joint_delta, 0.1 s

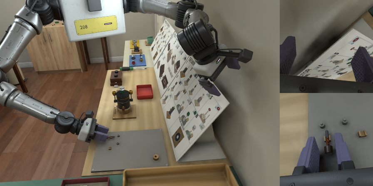R joints 46 44 -94 92 -26 10 -106, 459 -106 833, 30 83 -47, 94 -34 -1, 28. L joints 84 18 -82 56 47 -107 -139, 701 254 1131, 11 60 -79, 21 -79 -57, 94. Torso joints 522. Base. Camera 1088 -167 1415, -79 30 -53, 38 92 -5

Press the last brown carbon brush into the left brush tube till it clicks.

R494498505494499503496500 B500500500
